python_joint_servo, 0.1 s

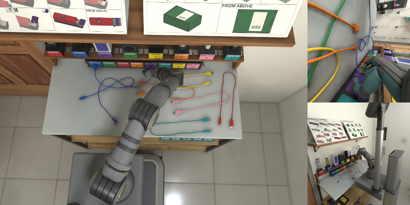R joints 26 67 -4 68 -109 -61 -7, 606 -120 30, 70 6 -71, -12 99 -4, 6, tips 16 26 90, 15 51 91, 6 38 53. Torso joints 578. Base. Camera 90 -152 1145, 29 1 -96, 3 -100 0
arm.servo_j([0.448, 1.165, -0.070, 1.194, -1.901, -1.070, -0.120])
arm.gripper.move(0.006)
arm.move_thumb(0.016, 0.026, 0.090)
arm.move_index(0.015, 0.051, 0.091)
arm.move_middle(0.006, 0.038, 0.053)
torso.move(0.578)
base.move(0.000, 0.000, 0.000)

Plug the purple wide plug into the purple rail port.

arm.servo_j([0.459, 1.109, -0.020, 1.328, -1.753, -0.932, -0.136])
arm.gripper.move(0.000)
arm.move_thumb(0.017, 0.048, 0.076)
arm.move_index(0.020, 0.031, 0.077)
